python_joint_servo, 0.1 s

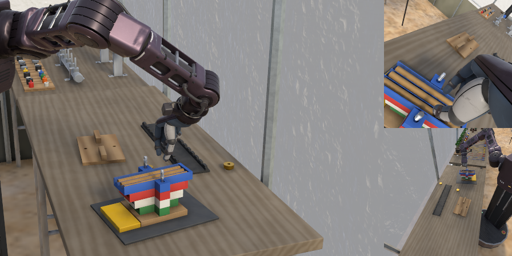R joints 62 133 -106 94 147 -72 -112, 52 -487 157, -13 11 -98, 66 75 0, 10, tips 13 23 104, 13 55 105, 6 37 62, -9 34 55, -18 33 50. Torso joints 707. Base. Camera -1092 -899 676, 90 27 -35, 30 -96 2
arm.servo_j([1.086, 2.320, -1.855, 1.645, 2.569, -1.264, -1.946])
arm.gripper.move(0.010)
arm.move_thumb(0.013, 0.023, 0.104)
arm.move_index(0.013, 0.055, 0.105)
arm.move_middle(0.006, 0.037, 0.062)
arm.move_ring(-0.009, 0.034, 0.055)
arm.move_little(-0.018, 0.033, 0.050)
torso.move(0.707)
base.move(0.000, 0.000, 0.000)

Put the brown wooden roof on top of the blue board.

arm.servo_j([1.084, 2.324, -1.853, 1.653, 2.568, -1.260, -1.944])
arm.gripper.move(0.011)
arm.move_little(-0.017, 0.032, 0.050)
base.move(0.003, 0.008, -0.042)
